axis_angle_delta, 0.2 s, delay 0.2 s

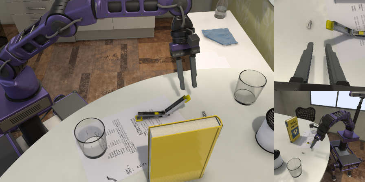R 377 -599 76, -16 -41 -90, -82 56 -10, 26. Camera -92 -895 605, 45 53 -72, 74 -67 -3

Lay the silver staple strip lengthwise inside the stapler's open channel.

position: 0.4 -5.4 -3.5; rotation: -0.25 0.55 0.80 16.2
